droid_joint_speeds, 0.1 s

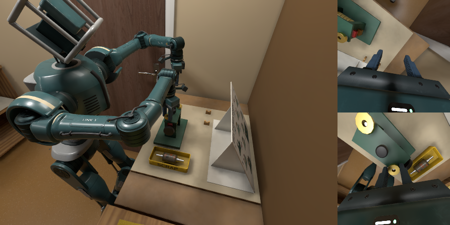R joints 94 2 -87 87 -86 93 35, 406 79 171, 0 0 -100, 76 -64 0, 31. L joints 111 70 -97 110 -79 99 56, 407 335 222, 1 0 -100, -26 97 0, 60. Torso joints 440. Base. Camera 512 -564 715, -12 77 -63, 99 17 2

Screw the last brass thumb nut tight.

[0.02, 0.06, -0.02, 0.06, 0.03, -0.10, 2.24, 0.78, 0.00, 0.00, 0.00, 0.00, 0.00, 0.00, 0.00, 0.46, 0.000, 0.000, 0.000, 0.00]
